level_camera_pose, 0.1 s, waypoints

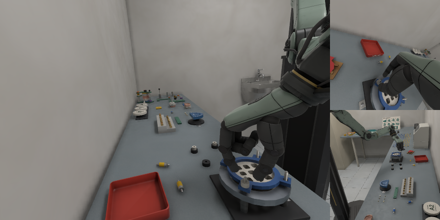R 146 205 274, 0 100 1, -77 0 64, 12, tips 19 34 149, 21 77 149, 8 52 90, -13 48 80. Camera 317, -2 25 97, 100 8 0
R537551318500600501423500564012t500500500i500500500m500500500r500500500

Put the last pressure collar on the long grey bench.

R536557318500600500423500564012m500500499
